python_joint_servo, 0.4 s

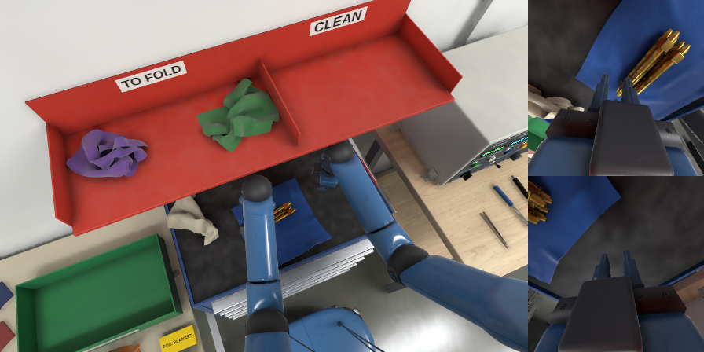R joints -6 22 83 0 -100 -55, 586 -163 46, 9 1 -100, 87 -49 8, 26. L joints -17 22 84 -1 -100 -37, 568 70 51, 11 -1 -99, -81 -59 -8, 26. Torso joints 841. Base. Camera 238 157 991, 42 -14 -90, -37 -93 -2
right.servo_j([-0.103, 0.385, 1.446, 0.001, -1.737, -0.961])
right.gripper.move(0.026)
left.servo_j([-0.300, 0.384, 1.463, -0.022, -1.742, -0.649])
left.gripper.move(0.026)
torso.move(0.841)
base.move(0.000, 0.000, 0.000)

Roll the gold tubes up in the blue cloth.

right.servo_j([-0.141, 0.402, 1.414, -0.015, -1.674, -0.692])
left.servo_j([-0.269, 0.364, 1.488, -0.035, -1.705, -0.465])
